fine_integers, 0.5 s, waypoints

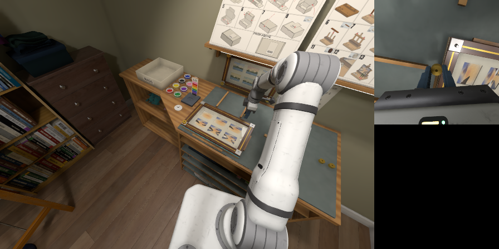R 654 -6 898, 0 0 -100, -100 2 0, 24. Base. Camera -4 173 1526, 59 19 -78, 30 -95 0
65370,-578,89783,22005,-22363,-19,2446,0,0,0

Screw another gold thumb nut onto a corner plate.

68039,13401,90847,29996,-9333,52,1580,9,0,0
